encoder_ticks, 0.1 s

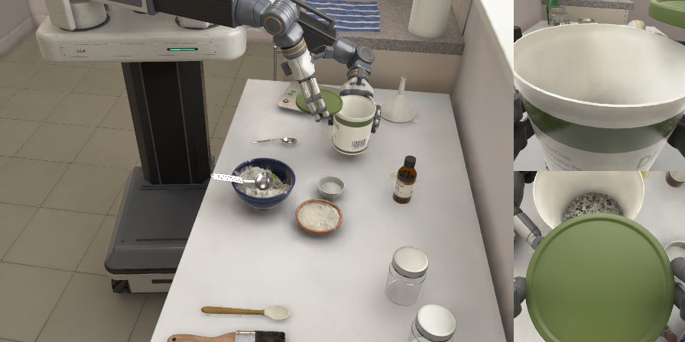R joints -60 90 214 13 -69 59, 367 484 187, 1 42 -91, 100 -2 0, 115, tips 0 -67 146, 12 65 147, -12 64 147. L joints 81 64 107 75 -87 -26, 354 585 107, 94 -22 -26, -22 -98 1, 94, tips 0 57 146, 12 -55 147, -12 -54 147. Torso joints 656. Camera 1469 314 872, -77 1 -64, 2 100 -1
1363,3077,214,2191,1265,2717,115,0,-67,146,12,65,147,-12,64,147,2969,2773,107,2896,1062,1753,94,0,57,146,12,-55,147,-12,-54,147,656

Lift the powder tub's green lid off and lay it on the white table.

1361,3025,222,2182,1304,2711,100,0,-50,148,12,52,149,-12,52,149,2976,2779,115,2944,1164,1784,80,0,43,147,12,-43,148,-12,-43,148,656
